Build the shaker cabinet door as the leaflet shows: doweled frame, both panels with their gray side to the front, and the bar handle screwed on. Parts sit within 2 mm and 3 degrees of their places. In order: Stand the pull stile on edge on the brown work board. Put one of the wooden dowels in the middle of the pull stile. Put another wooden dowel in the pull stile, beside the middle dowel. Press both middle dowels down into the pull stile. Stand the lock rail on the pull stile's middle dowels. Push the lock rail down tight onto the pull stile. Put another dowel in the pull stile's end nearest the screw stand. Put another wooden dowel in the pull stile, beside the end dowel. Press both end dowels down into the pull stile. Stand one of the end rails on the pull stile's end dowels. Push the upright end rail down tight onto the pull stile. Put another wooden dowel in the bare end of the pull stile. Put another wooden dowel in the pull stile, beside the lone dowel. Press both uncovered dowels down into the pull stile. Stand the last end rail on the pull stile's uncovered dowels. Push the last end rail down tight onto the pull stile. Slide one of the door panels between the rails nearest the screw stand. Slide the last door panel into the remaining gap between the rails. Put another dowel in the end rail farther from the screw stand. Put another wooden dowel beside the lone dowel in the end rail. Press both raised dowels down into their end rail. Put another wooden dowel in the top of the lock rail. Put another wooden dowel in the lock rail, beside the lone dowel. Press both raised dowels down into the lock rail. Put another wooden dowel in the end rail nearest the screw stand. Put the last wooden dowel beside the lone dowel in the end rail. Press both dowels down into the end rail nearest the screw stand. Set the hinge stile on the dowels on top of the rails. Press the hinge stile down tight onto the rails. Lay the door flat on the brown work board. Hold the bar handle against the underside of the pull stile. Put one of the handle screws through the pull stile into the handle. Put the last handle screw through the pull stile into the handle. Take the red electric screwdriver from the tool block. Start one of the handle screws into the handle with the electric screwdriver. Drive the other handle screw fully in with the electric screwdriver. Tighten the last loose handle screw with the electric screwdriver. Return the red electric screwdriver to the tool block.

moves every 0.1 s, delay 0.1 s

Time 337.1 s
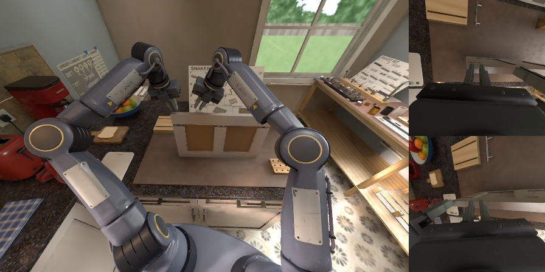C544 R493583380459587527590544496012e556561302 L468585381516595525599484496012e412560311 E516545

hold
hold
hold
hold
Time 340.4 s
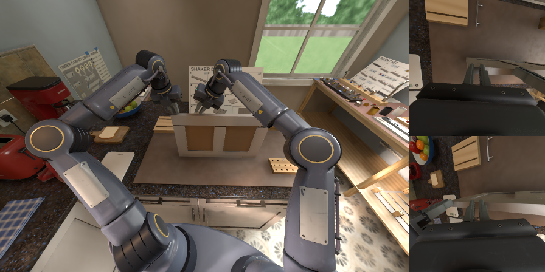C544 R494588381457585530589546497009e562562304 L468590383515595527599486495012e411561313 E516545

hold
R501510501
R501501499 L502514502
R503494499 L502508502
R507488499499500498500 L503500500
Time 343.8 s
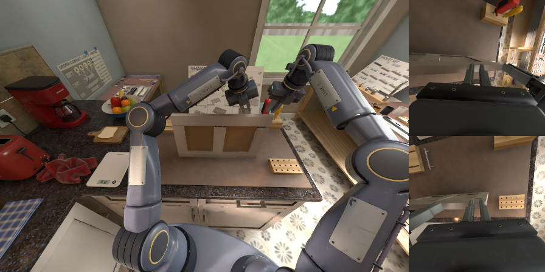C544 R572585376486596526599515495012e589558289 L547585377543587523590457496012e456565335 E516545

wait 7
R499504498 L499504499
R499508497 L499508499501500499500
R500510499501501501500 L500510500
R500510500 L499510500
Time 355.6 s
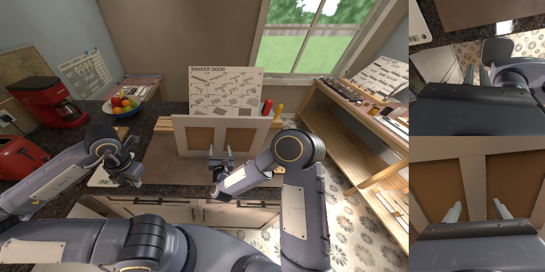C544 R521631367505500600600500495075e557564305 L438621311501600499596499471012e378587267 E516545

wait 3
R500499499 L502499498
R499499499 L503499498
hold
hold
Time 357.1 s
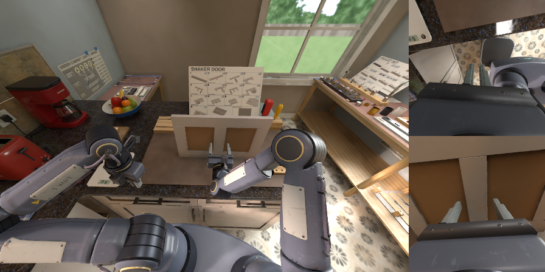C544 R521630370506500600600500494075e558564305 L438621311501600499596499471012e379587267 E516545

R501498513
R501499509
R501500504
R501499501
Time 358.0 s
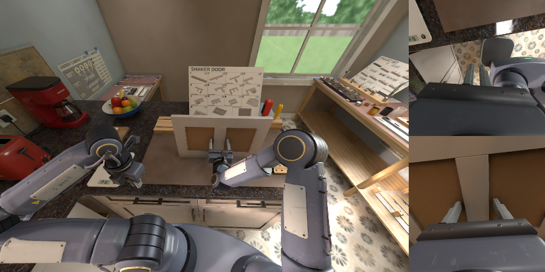C544 R521630376505500600600500495071e560565305 L438621311501600499596499471012e379587267 E516545

R501499498500500500460
R501499498500500500490
R501499498500500500490
R501499498500500500490
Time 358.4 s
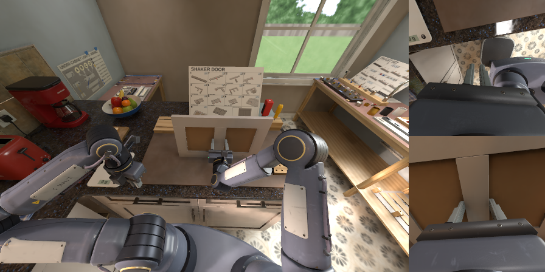C544 R521630376505500600600500495056e560565305 L438621311501600499596499471012e379587267 E516545

hold
hold
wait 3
R501494499499500500500
R501489499496501500500
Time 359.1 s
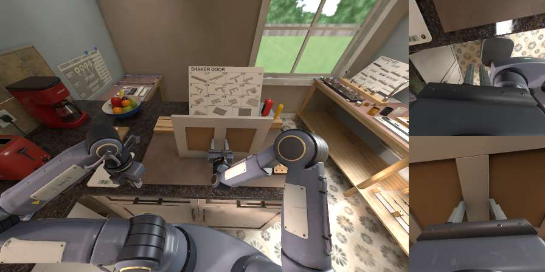C544 R521630376505500600600500495056e560564305 L438621311501600499596499471012e379587267 E516545

R501489498491501500500
R500490497488500500500
R500494496486499501500
R501494495485500502500
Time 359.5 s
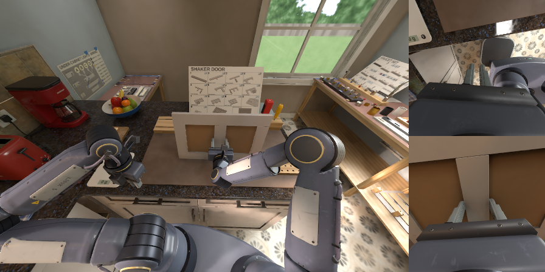C544 R521629375505516599600499495056e562558299 L438621311501600499596499471012e379587267 E516545

R501497493485500502500
R500500492485500501500
R500504491484499500500
R500505490484499501500
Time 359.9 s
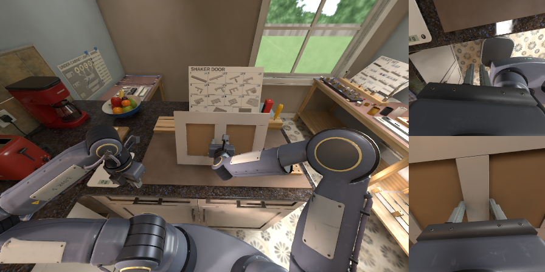C544 R521630373505541591600500495056e566551291 L438621311501600499596499471012e378587267 E516545

R500506488484500501500
R500508487483500501500e504498495
R500510486483500501500
R500512485483500502500
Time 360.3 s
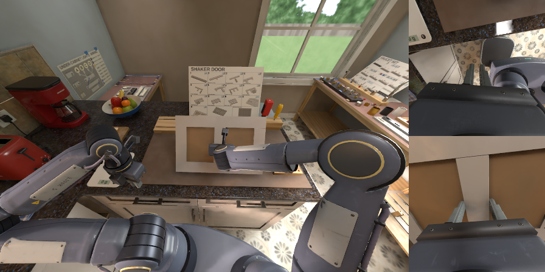C544 R521634369504564577600499495056e567548287 L438621311501600499596499471012e379587267 E516545

R500513483483500501500
R499514481483499501500
R500515481483499501500
R501517480483500501500
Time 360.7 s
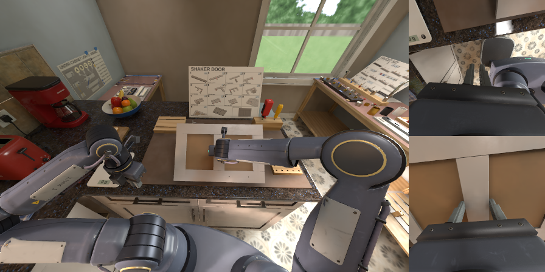C544 R520641363503583556600500496056e570550289 L438621311501600499596499471012e379587267 E516545

R500518478483500501500
R500519477483500501500
R500520475482500500500
R501520475482501500500
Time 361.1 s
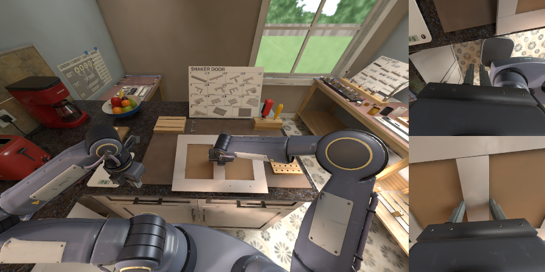C544 R520650354501595532600501496056e574556294 L438621311501600499596499471012e378587267 E516545

R500519475484500501500
R500517477486500501500
R500513483490500500500
R500509491494501500500
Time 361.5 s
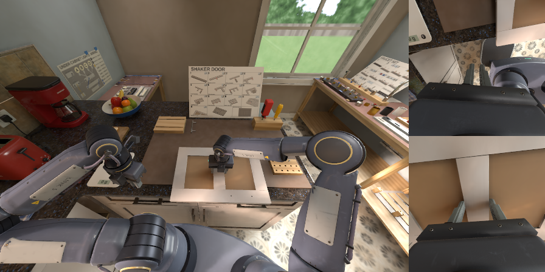C544 R520660345500600507600500497056e575563300 L438621311501600499596499471012e378587267 E516545

R501506495498500500500
R501504498
hold
hold
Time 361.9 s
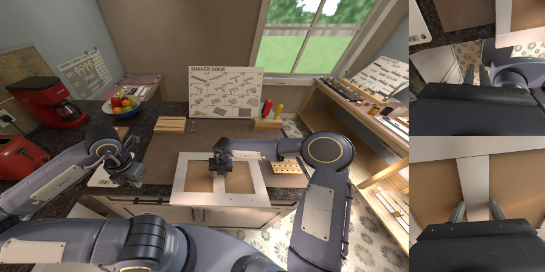C544 R519664343499600502600501496056e575566303 L438621311501600499596499471012e378587267 E516545

hold
hold
R501505498498500499518
hold
hold
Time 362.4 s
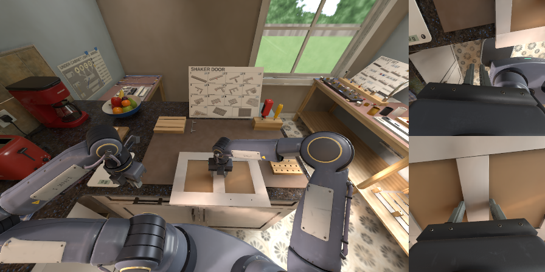C544 R519664343500600501600500496056e575566304 L438621311501600499596499471012e378587267 E516545

hold
hold
R501504498500500500500
R501500498
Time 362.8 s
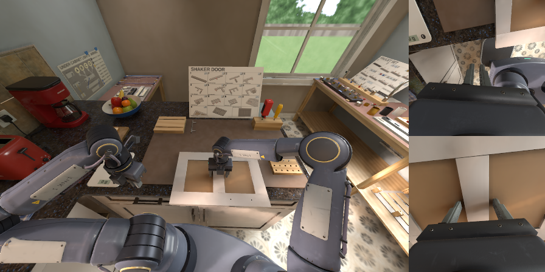C544 R519664343500600500600500496074e575566304 L438621311501600499596499471012e378587267 E516545

R501493498
R505484498502500501500
R511477498507501501500
R518480497512503502500
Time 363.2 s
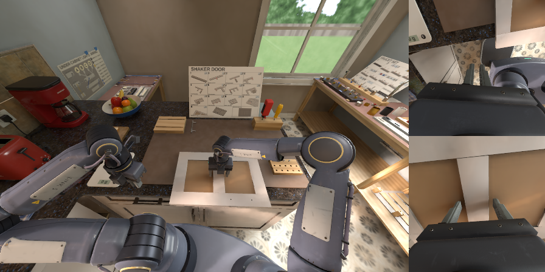C544 R520662343500600501600500496074e576565302 L438621311501600499596499471012e379587267 E516545

R523489497516503504500
R528496496517503505500
R530497495517503505500
R533495492518502505500e511475459
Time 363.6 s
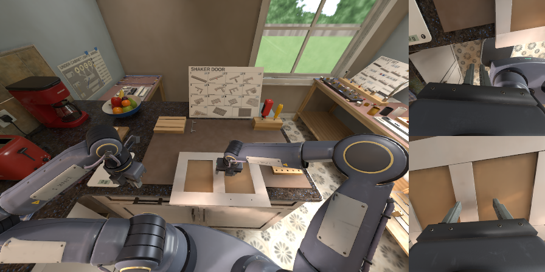C544 R529656342496598522600506493074e583556290 L438621311501600499596499471012e378587267 E516545

R537493488519502505500e509474454
R538490483517501506500e509477452
R537489481514500506500e511482454
R538488478513500506500e516488452
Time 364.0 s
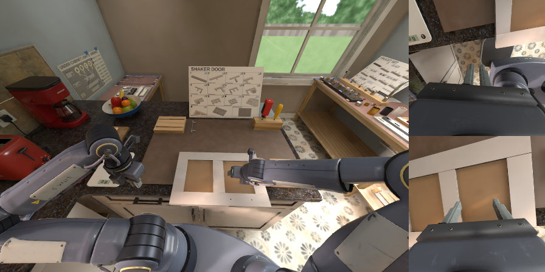C544 R543654338490588546599515493074e588546272 L438621311501600499596499471012e378587267 E516545

R538487473510500505500e516492446
R539485469507499504500e507491440
R539484465504498503500
R536483464501499502500
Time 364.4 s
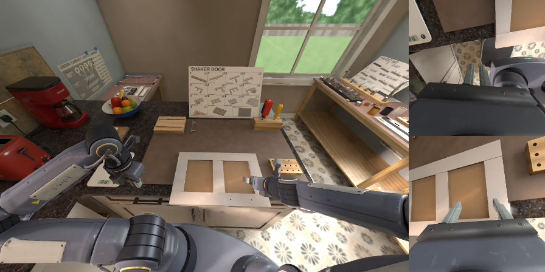C544 R559648327483579558597524496074e592541249 L438621311501600499596499471012e378587267 E516545

R532483464498499501500
R529484464495499501500
R529485462492500500500
R529483459490501499500
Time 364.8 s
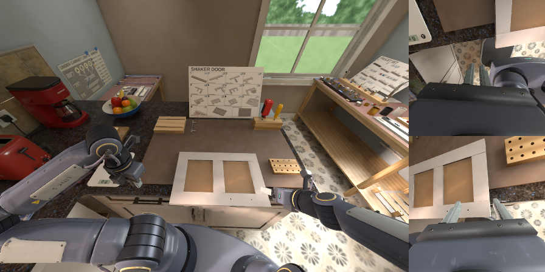C544 R572641312480580557596526497074e580536227 L438621311501600499596499471012e378587267 E516545

R529481455487502497500
R527480454485503496500
R525480454483503495500
R523480455482504495500
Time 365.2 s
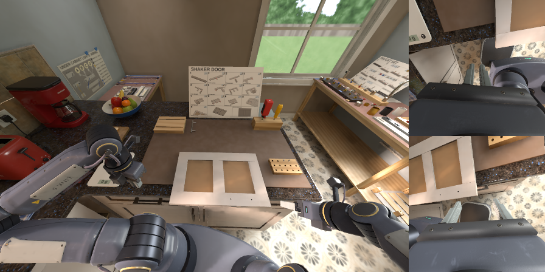C544 R583634293483589543597523491074e564536213 L438621311501600499596499471012e378587268 E516545

R520481457482505494500
R517482461483505494500
R515483464484506494500
R513484466484506494500e480500503
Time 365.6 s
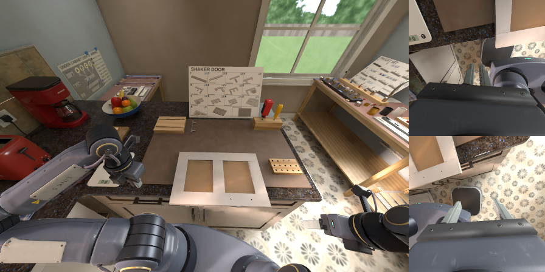C544 R591626275493598520597511479074e550537208 L438621311501600499596499471012e378587268 E516545

R510487474487504495500
R507491483491503497500
R505495492495502498500
R502498497
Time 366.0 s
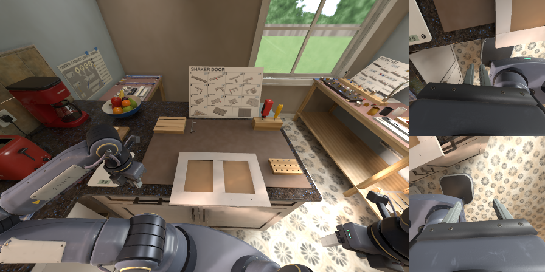C544 R595621263500600502596500471074e544537208 L438621311501600500596499471012e379587267 E516545

hold
hold
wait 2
R501500501
R502501502
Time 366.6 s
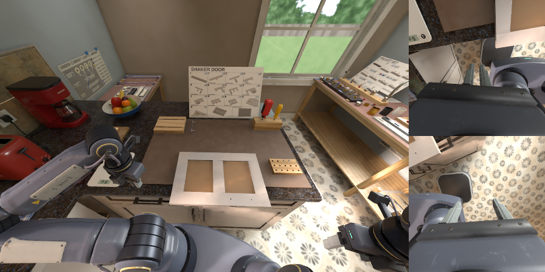C544 R595621262501600500595499470074e543537209 L438621311501600500596499471012e378587267 E516545

hold
hold
hold
B499500498
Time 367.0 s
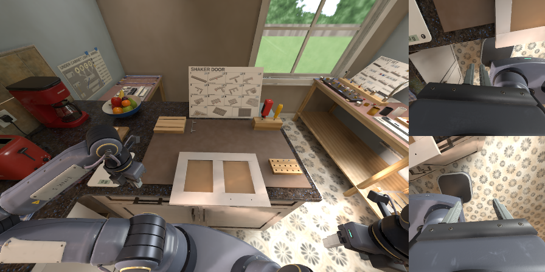C544 R595621263501600500595499470074e544537209 L438621311501600500596499471012e378587267 E516545

B497502490
B492504475
B487507458
R499499498 B483509444
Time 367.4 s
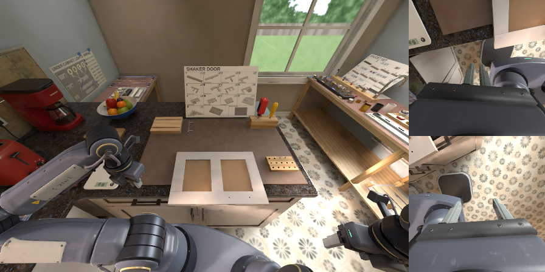C544 R595621263501600500595499470074e545537210 L438621311501600499596499471012e378587266 E516545

B480512434
B478513428
B478513428
B479512430
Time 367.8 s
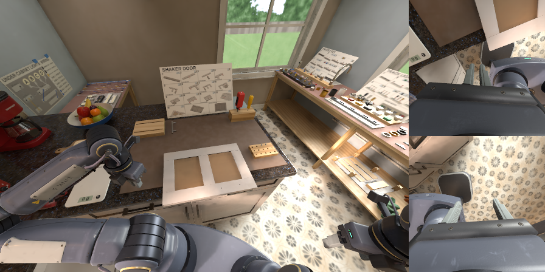C544 R595621263501600500595499470074e546537211 L438621311501600500596499471012e379587265 E516545

B481511436
B484509447
B488506461
B493503478
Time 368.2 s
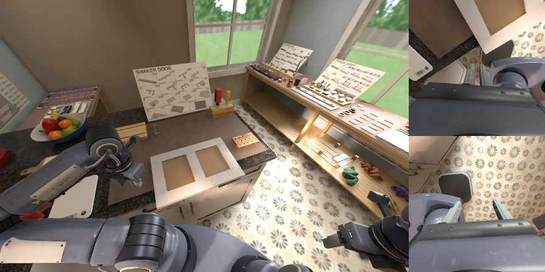C544 R595621263501600500595499470074e545537210 L438621311501600500596499471012e379587267 E516545

B497502489
B497503486
B494505472
B490508456
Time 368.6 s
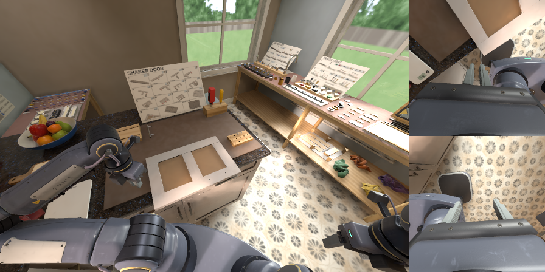C544 R595621263501600500595499470074e544537209 L438621311500600499596499471012e378587266 E516545

B488510444
B486512434
B485513430
B484513427
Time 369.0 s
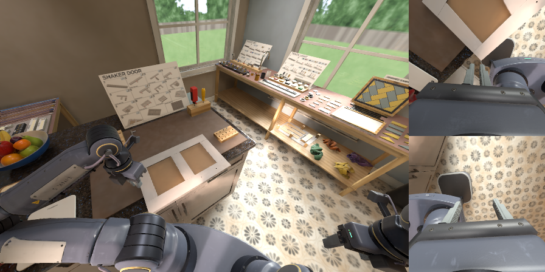C544 R595621263501600500595499470074e546537211 L438621311501600499596499471012e378587265 E516545

B485512432
B486511437
B488509448
B492506463
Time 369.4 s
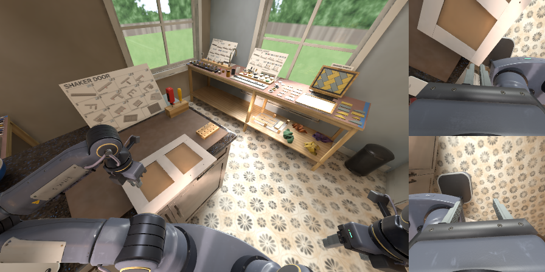C544 R595621263501600500595499470074e545537210 L438621311501600500596499471012e379587266 E516545

B495504479
B498503489
B497504485
B493508470
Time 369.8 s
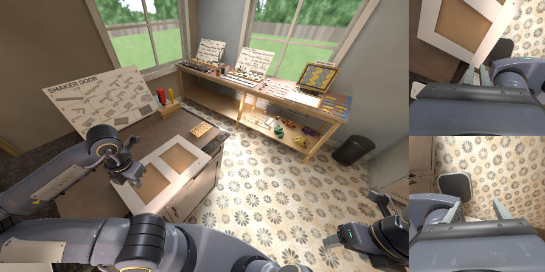C544 R595621263501600500595499470074e544537209 L438621311501600500596499471012e378587267 E516545

B489512454
B487515442
B485518434
B484519430
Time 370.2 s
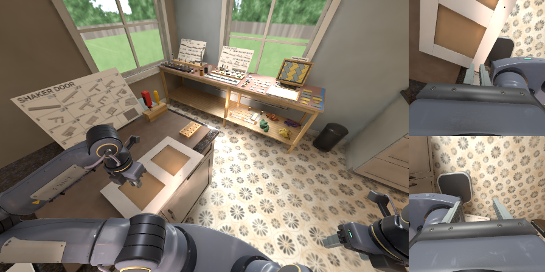C544 R595621263501600500595499470074e546537211 L438621311501600500596499471012e379587265 E516545

B484519428
B486518433
B487516441
B490512454
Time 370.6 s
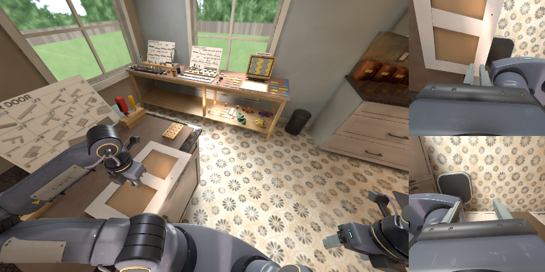C544 R595621263501600500595499470074e546537211 L438621311501600500596499471012e379587265 E516545

B493508469
B497504486
hold
hold
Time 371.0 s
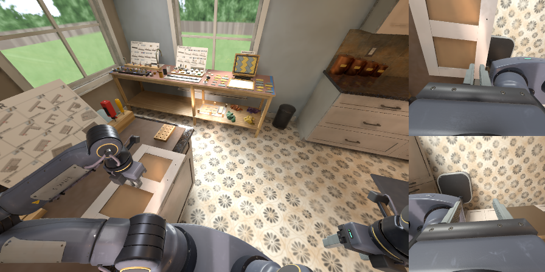C544 R595621263501600500595499470074e544537209 L438621311501600500596499471012e379587268 E516545

hold
hold
E502500
E516500
E544500
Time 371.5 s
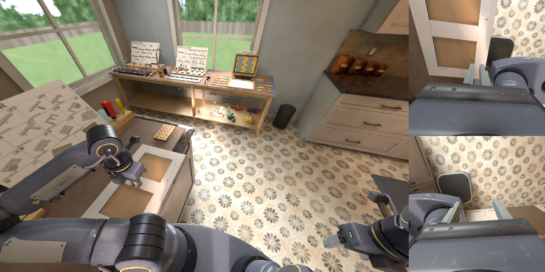C544 R595621263501600500595499470074e544537209 L438621311501600500596499471012e379587268 E517545

E579500
E606500
E618500
E609500
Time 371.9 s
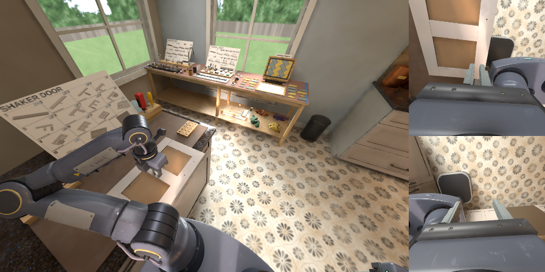C544 R600621237501600500585499447074e537537198 L460621324500600499585499448012e391587297 E531545

E581500
hold
hold
hold
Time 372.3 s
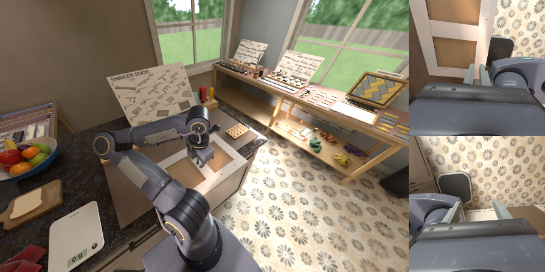C544 R594621199501600499558499419074e521537187 L498621332500600499559499419012e424587333 E554545

hold
hold
hold
hold
L501504505500497500512
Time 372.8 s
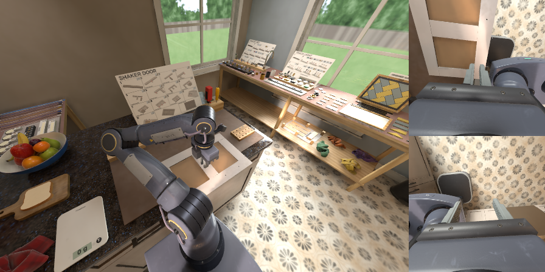C544 R593621196501600499556499417074e520537186 L501621332500600499557499418012e427587335 E555545

L501510513500493501500
L501518523499488501500
L500523532499484501500
L495526538499481502500
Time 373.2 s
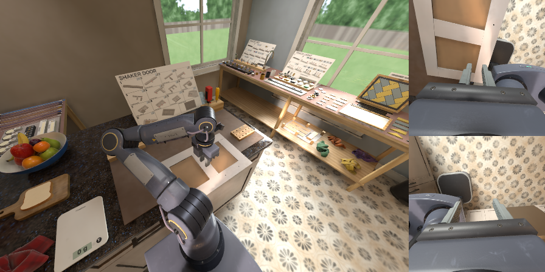C544 R593621196501600499556499417074e520537186 L501626339499600498567499426024e427588335 E555545

L490524541500480502500e497503497
L484522542500480502500
L479520542500480502500
L473518542500480502500
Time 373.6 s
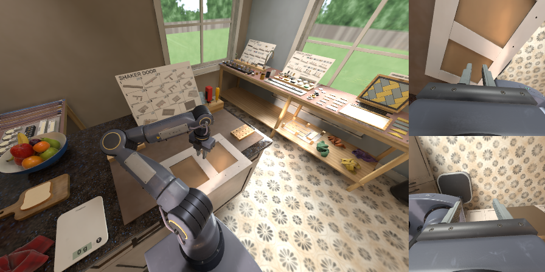C544 R593621196501600499556499417074e520537186 L496636356497600496585500447024e425590334 E555545

L467514542500480502500
L462511541500481502500
L460510540501482502500
L458508537501483503500
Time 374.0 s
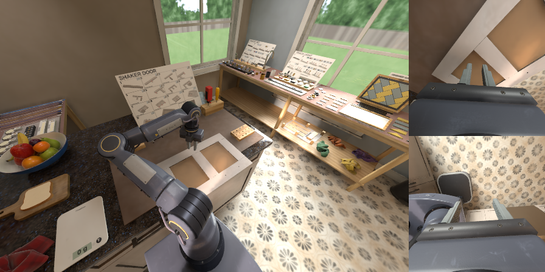C544 R594621196501600499556499417074e520537186 L482642374496600494596502473024e423593332 E555545

L456506536500483502500
L454504535500483502500
L453503533501484502500
L452503530502484502500e499505501
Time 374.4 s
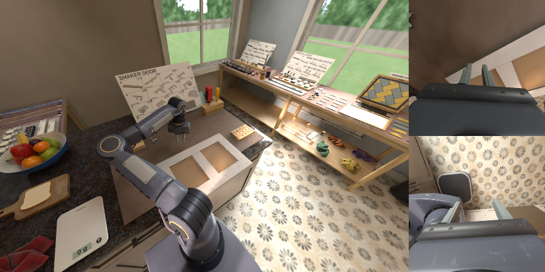C544 R594621196501600499556499417074e520537186 L464645389495600492600505497024e421594331 E555545

L450503530502484501500e499508502
L450503529502485501500
L450502528502485501500
L450503526502485501500
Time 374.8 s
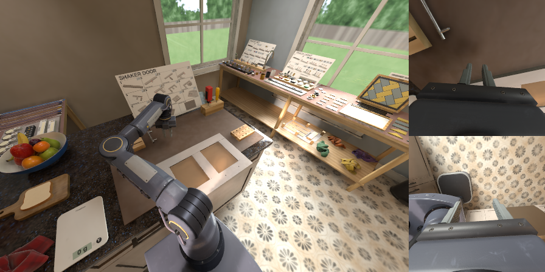C544 R594621196501600499556499417074e520537186 L444647402495600492598506519024e422596332 E555545

L449504526503484501500
L449506525503483501500
L450507524504484500500
L454511521504485500500
